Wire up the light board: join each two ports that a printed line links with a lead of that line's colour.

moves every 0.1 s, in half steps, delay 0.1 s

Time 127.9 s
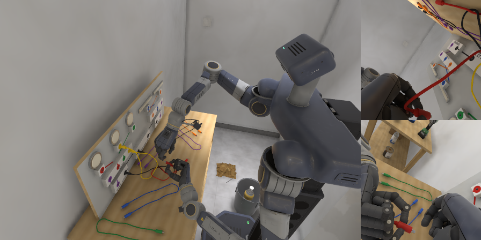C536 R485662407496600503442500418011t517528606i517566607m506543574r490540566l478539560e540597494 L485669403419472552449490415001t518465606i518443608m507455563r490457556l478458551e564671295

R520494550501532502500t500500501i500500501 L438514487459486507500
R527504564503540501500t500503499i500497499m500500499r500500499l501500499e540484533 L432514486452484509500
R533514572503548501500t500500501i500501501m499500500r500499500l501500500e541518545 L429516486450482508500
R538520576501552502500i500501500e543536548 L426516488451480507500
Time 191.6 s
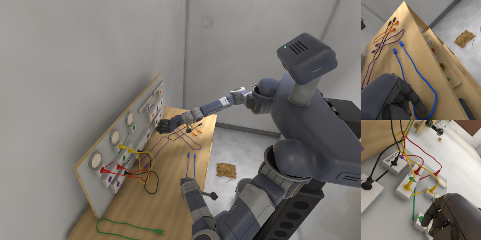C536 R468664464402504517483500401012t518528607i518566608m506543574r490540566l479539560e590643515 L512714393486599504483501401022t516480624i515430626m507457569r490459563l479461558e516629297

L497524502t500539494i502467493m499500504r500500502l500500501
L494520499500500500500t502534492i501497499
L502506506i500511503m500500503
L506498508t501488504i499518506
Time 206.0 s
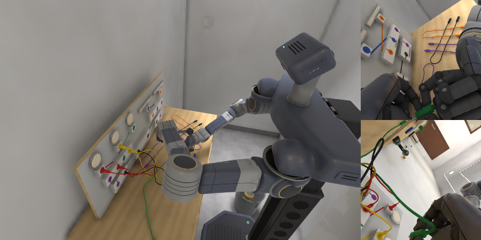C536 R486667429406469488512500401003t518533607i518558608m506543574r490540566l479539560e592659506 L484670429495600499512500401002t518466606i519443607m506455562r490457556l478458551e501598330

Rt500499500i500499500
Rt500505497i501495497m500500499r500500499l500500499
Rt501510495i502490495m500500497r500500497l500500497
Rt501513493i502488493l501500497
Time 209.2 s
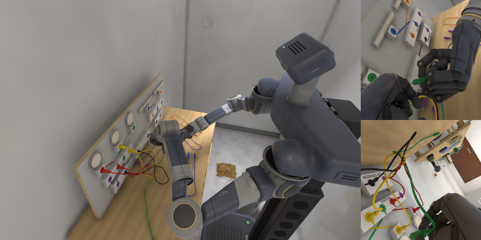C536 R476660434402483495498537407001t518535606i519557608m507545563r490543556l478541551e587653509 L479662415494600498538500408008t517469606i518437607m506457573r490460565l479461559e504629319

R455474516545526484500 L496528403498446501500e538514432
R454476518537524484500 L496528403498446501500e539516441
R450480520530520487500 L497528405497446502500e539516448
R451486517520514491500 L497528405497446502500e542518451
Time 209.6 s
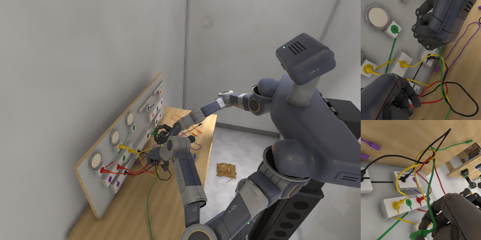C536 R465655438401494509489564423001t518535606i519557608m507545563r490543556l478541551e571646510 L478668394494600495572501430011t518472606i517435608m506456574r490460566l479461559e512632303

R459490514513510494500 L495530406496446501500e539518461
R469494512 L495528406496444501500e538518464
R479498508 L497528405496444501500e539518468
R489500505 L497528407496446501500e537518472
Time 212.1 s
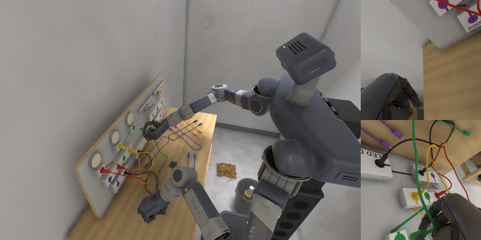C536 R452654442401496512488570430001t517535607i518556609m507545563r490543556l478541551e558634508 L475682348501599487599500513011t518472606i517435608m506456574r490460566l479461559e533641287

R482498505
R488498504
R489498505
R487498506
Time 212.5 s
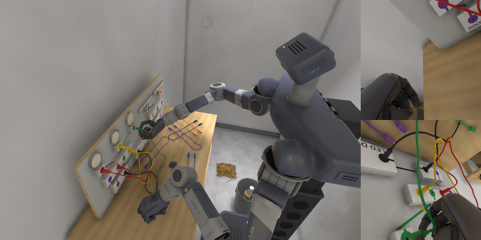C536 R447654444401496512488571430001t517535607i518556609m507545563r490543556l478541551e555632507 L475682348501599487599500513011t518472606i517435608m506456574r490460566l479461559e533641287

R486498507
R482498510
R479498512
R476500514
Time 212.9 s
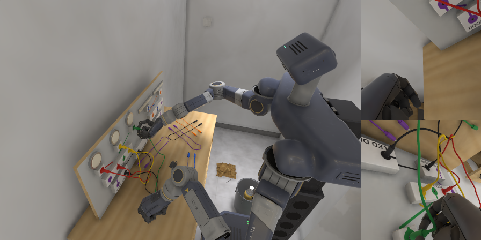C536 R444653444401496512489570430001t517535606i518557608m507545563r490543556l478541551e554630507 L476682348501599487599501513011t518472606i517435608m506456574r490460566l479461559e533641287

R479502515
R486500512
hold
hold
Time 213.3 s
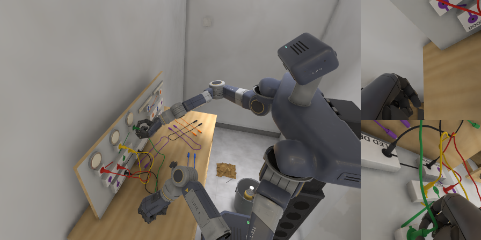C536 R443654445401496512489570430001t517535606i519557608m507545562r490543556l478541551e553629506 L475682348501599487599501513011t518472606i517435608m506456574r490460566l479461559e532641287

R494500509
R499500506
R504500502
R507500500
hold
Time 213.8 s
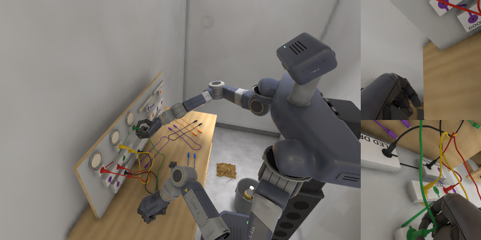C536 R443654445401496512489570430001t517535606i518556608m507545563r490543556l478541551e553630506 L475682348501599487599500513011t518472606i517435608m506456574r490460566l479461559e532641287

hold
R507500500i505479485 L502502510500502500500
Rt502514492i503488491m500500503r500499502l500500501 L499508523500504500500
R509500499t500498499i500506498m500499506r500499503l500499503 L492516542500506500500
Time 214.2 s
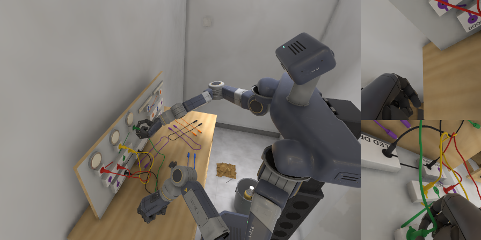C536 R444654444401496512488571430001t517535607i518556609m507545563r490543556l478541551e554630507 L475683350501599487599500512011t518472606i517435608m506456574r490460566l479461559e531642288

R510500498t498485501i498519499m500501508r500498508l500499505 L487524558500508500500
R518498495t498481501i497522500m500499509r500499505l500499504 L484534572500510500500e452512550
R524498493t498484500m500500506 L485544576500510500500e453514555
R534500486t500493499i499506500r500500502l500500502 L486550568500508500500e463518552
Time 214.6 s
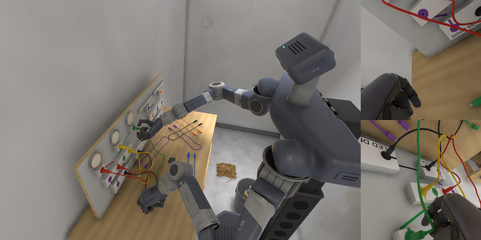C536 R445654444401496512488570430021t516522607i517572608m507544571r490541562l478540556e555631507 L472688361501599487600500507011t518472606i517435608m506456574r490460566l479461559e524644295

R548502479t501499500 L488554552500508500500
R566502469i500499500r500500502e528550498 L494550533
R577502461498498501500t501503500i501496500r500499502l501499502e531554496 L499542516
R580498457491496504500t501512499i501488500e537552497 L501528504
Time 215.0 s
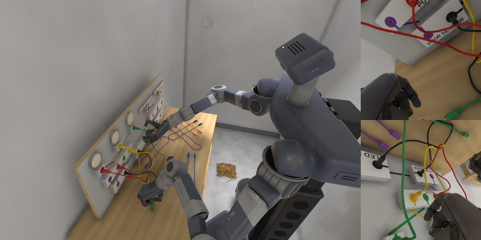C536 R455655440401496512489570430030t516516607i516578608m507544574r490541564l478540558e559638507 L469699373501599486600499502011t518472606i517435608m506456574r490460566l479461559e519648304

R576496459482494505500t500508499i500497499e547552497 L503520501
R571492465473490507500t500509497i501493497m500500498r500500499l501500499e559552498
R565484472465484510500t500501500i500496500m499500500r500500501l500500501e572546501
R561478475456482511500t501503500i500496501l500500501e580538503 L503498501500502500500
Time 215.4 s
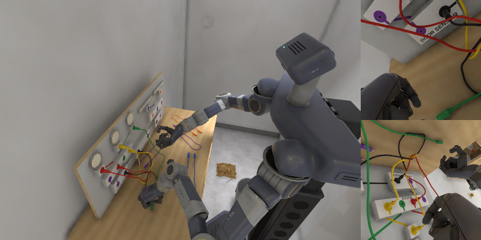C536 R473653430400493507491558419015t516527605i517569606m507544573r490540565l479539559e574652507 L469704373501599486600499502011t518472606i517435608m506456574r490460566l479461559e520650305

R558474479452480511500t501499501i500498501r500500501l500500501e579528501
R556474478451480510500t500501500m500500501e573520500
R552474481452482509500t500505498i501492497m500500499r500500498l501500499e562514498
R545478484459486507500t500501500i500499500m500500501r500500499l501500500
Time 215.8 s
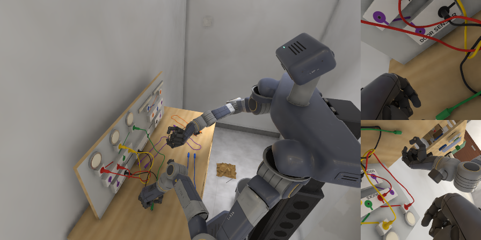C536 R486647425401486496500525403012t517528606i517566607m506544574r490540566l479539560e591658507 L469704373501599486600499501011t518472606i517435608m506456574r490460566l479461559e520650305

R537482487465488505500t501505498i501495498m500500499r500500499l500500499
R526486489475492503500t500498501i499503501m500500501r500500501l500500501
R515492494487494502500t500498501
R508496497494498502500
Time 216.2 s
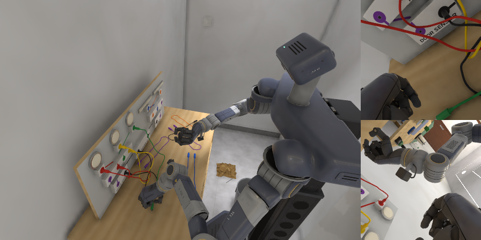C536 R493644422402482493507502400008t518531605i518564606m506543574r490540566l479539559e596659506 L469704373501599486600499501011t518472606i517435608m506456574r490460566l479461559e520650305

Ri500501501
R503500498500500500500
hold
hold
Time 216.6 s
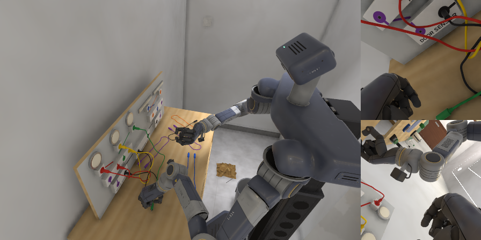C536 R493644422402481492508500400011t517529606i518566608m506544574r490540566l479539560e597660506 L469704373501599486600499501011t518472606i517435608m506456574r490460566l479461559e520650305

hold
L502508499
L500516500
L499528498499502503500
L501536497
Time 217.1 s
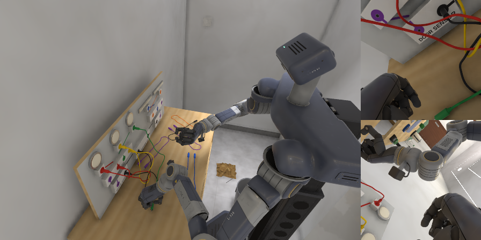C536 R493644422402481492508500400011t517529606i518566608m506544574r490540566l479539560e597659506 L469706373501599486600499501011t518472606i517435608m506456574r490460566l479461559e520651305

L501540497
L502540499500502500500e503510505
L502534499
L500526500t500496500i501505500
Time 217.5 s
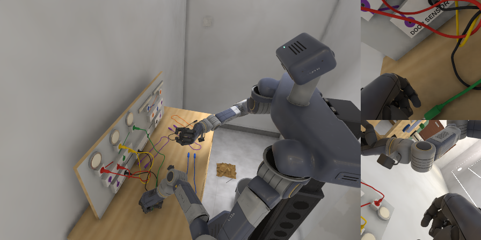C536 R493644422402481492508500400011t517529606i518566608m506544574r490540566l479539560e597660506 L468716373500599486600500499011t518472606i517435608m506456574r490460566l479461559e522654306

L503518501t500495500
L503510501i501505500
Li500505500
L504504499t500498500i500505500
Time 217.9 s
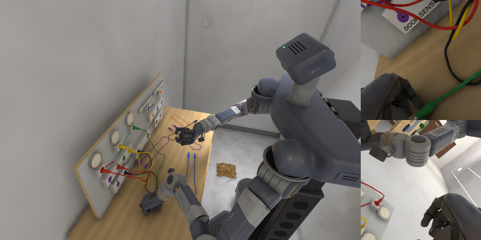C536 R493644422402481492508500400011t517529606i518566608m506544574r490540566l479539560e597660506 L468719373499599486600501499005t518467606i518439608m506456574r490460566l479461559e523655306

L504504499i500505500
Lt500500499i500501499
Lt501496497i501504498m500500497r500500498l500500498
Lt501492495i502508496r500500497
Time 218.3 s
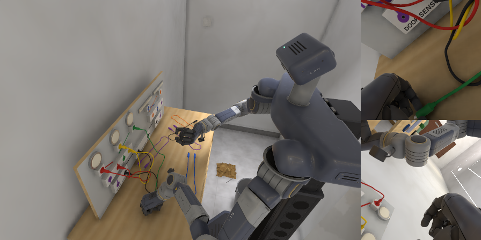C536 R493644422402481492508500400011t517529606i518566608m506544574r490540566l479539560e597660506 L468719373499599486600501499002t518467607i518442607m506456574r490460566l479461559e523655306

L504496499t501491495i502508496m500500497l501500497
L504488499t501491496i502509496m500500497r500500497
L504472499500502500500i501510496m500500497r500500497l501500498
L507460500500508500500m500500497l500500498
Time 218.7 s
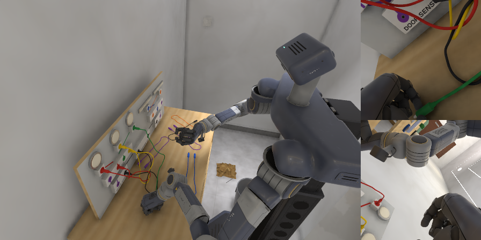C536 R493644422402481492508500400011t517529606i518566608m506544574r490540566l479539560e597660506 L468717373500599486600500499000t518465605i520443607m506456570r490460562l479461556e523654306

R504502492500498500500 L514446500500516500500t501491496i500510495m500500497r500500497l500500498e496470476
R505508482500494500500 L522436500503524501500m500500497l500500498e499462467
R506514467500490500500 L530432501504534499500e508456455
R509520453500488500500 L536432502503544498500t500494497i501507496m500500497r500499498l500499498
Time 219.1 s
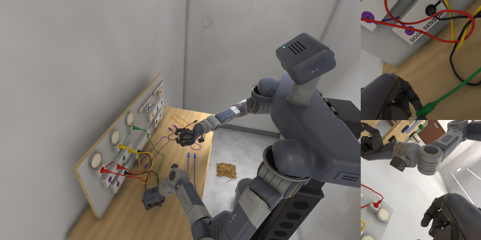C536 R493645420402481489511500401011t517529606i518566608m506544574r490540566l479539560e594660506 L472705373497599487599501484000t518465606i519444608m506456566r490460559l479461553e523647298

R512528436500482500500 L540430501503550498500t500495498i501506497
R511536424500478500500 L543430502503552498500t500494497i501507496m500499498r500499498
R511540414500476500500 L544430501503554498500t501492497i502508496r499499499l500499499e522430451
R512542409500474500500 L543430502505554497500t501491496i502509495m500499499e521422456
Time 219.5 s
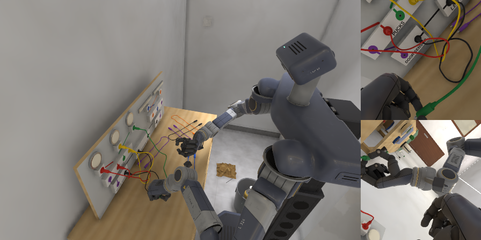C536 R495652404405481476525500403011t517529606i518566608m506544574r490540566l479539560e584662503 L480690374495599491586500449001t518465606i519444608m506456564r490459557l479460552e528634287

R514540412500474500500 L541432503505552497500t501490495i502510494r499499499l500499499e523428462
R513536420500476500500 L538436503505548497500r500499499e523432470
R510530434500480500500 L533444502502540496500t501489495i502511494r500498499e516450481
R508524448500486500500 L526456502501532497500e510468490
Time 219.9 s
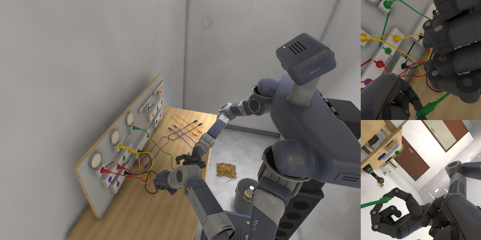C536 R498661385411481459542500409011t517529606i518566608m506544574r490540566l479539560e570663497 L488676374494600496561501421001t518465606i519444608m506455563r490458556l478458551e532620281

R507516464500490500500 L519470504501524497500t501491496i501509495e505478494
R506510477500494500500 L513482501502516499500t501492497
R503504491500496500500 L508490502t501494498i498507496
Lt501495498i500505497
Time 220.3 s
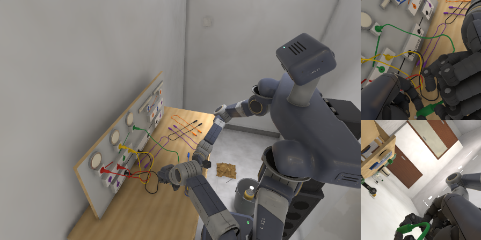C536 R499664378414481453548500412011t517529606i518566608m506544574r490540566l479539560e565663494 L492670375494600497548500412001t518465606i519444608m506455563r490457556l478458551e534617280

hold
hold
hold
hold
